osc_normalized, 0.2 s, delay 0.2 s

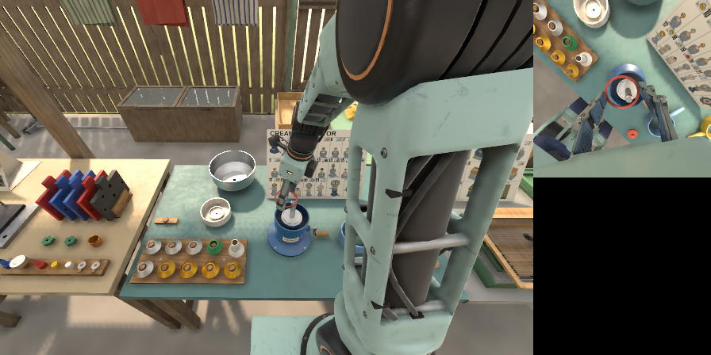R 423 72 237, 5 10 -99, 89 -47 0, 70. Base. Camera 0 134 766, 69 0 -73, 0 -100 0

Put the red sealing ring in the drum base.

[-0.002, -0.024, 0.002, 0.000, 0.000, 0.000, 0.05, 0.000, 0.000, 0.000]
